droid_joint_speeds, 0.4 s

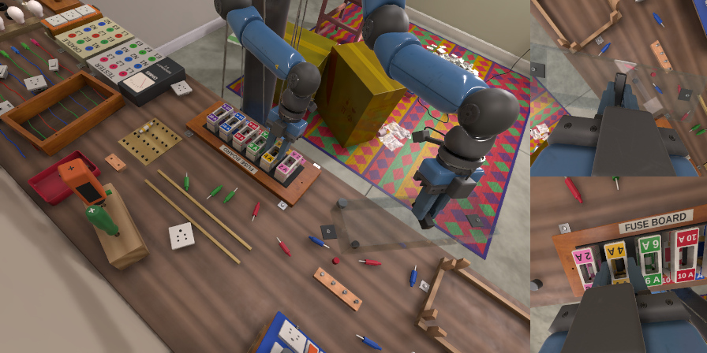R joints -43 32 61 -14 -89 73, 526 129 922, 22 -13 -97, -49 -87 0, 33. L joints 22 45 60 2 -86 -5, 709 457 1054, 32 9 -94, 27 -96 0, 18. Torso joints 782. Base. Camera 1002 107 1529, -53 1 -85, -16 98 11

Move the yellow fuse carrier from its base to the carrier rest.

[0.00, -0.02, 0.15, 0.00, -0.13, -0.03, 0.75, 0.00, 0.00, 0.01, 0.00, 0.00, 0.00, 1.00, 0.000, 0.000, 0.000, 0.000]
